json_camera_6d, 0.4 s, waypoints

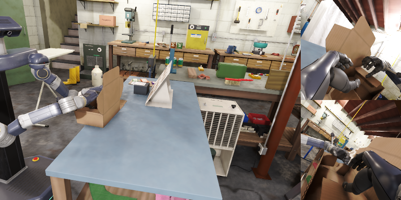R -320 14 1128, 20 45 87, 32 -87 37, 47, tips 15 15 124, 21 77 125, 4 78 125, -12 78 121, -27 80 109. L -295 -33 1265, -34 46 -82, -87 18 46, 44, tips 21 -21 125, 21 -79 126, 4 -80 126, -12 -80 122, -25 -83 109. Base. Camera 575, 7 -92 -38
{"right": {"position": [-0.320, 0.014, 1.128], "rotation": [-0.926, -0.209, 0.315, 0.323, -0.871, 0.371], "gripper": 0.047, "thumb": [0.015, 0.015, 0.124], "index": [0.021, 0.077, 0.125], "middle": [0.004, 0.078, 0.125], "ring": [-0.012, 0.078, 0.121], "little": [-0.027, 0.080, 0.109]}, "left": {"position": [-0.295, -0.033, 1.265], "rotation": [-0.358, -0.868, -0.345, -0.871, 0.177, 0.459], "gripper": 0.044, "thumb": [0.021, -0.021, 0.125], "index": [0.021, -0.079, 0.126], "middle": [0.004, -0.080, 0.126], "ring": [-0.012, -0.080, 0.122], "little": [-0.025, -0.083, 0.109]}, "base": [0.000, 0.000, 0.000]}

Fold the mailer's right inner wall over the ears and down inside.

{"right": {"position": [-0.319, 0.016, 1.128], "rotation": [-0.925, -0.209, 0.317, 0.323, -0.873, 0.367], "gripper": 0.053, "thumb": [0.016, 0.009, 0.125], "index": [0.021, 0.077, 0.125], "middle": [0.004, 0.078, 0.125], "ring": [-0.012, 0.078, 0.121], "little": [-0.027, 0.080, 0.110]}, "left": {"position": [-0.295, -0.032, 1.265], "rotation": [-0.351, -0.870, -0.346, -0.874, 0.172, 0.455], "gripper": 0.063, "thumb": [0.010, -0.002, 0.123], "index": [0.021, -0.080, 0.125], "middle": [0.004, -0.081, 0.126], "ring": [-0.012, -0.081, 0.122], "little": [-0.031, -0.081, 0.110]}, "base": [0.000, 0.000, 0.000]}
